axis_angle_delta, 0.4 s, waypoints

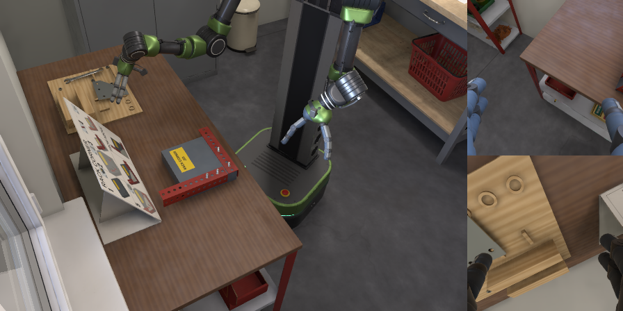R 653 -418 113, 47 -11 -87, 62 74 25, 123, tips 0 -71 146, 12 70 147, -12 69 147. L 511 337 214, 62 16 -77, 12 -99 -11, 126, tips 0 75 145, 12 -74 147, -12 -74 147. Base. Camera 1429 723 1229, -54 -39 -74, -63 78 4

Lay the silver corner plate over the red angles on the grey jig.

right position: -2.6 -11.2 -0.9; rotation: 0.37 0.71 -0.59 15.7; gripper: 12.3; index: 0.0 0.0 0.0; middle: 0.0 0.0 0.0
left position: 0.0 0.0 0.0
base: 0.0 0.0 0.0
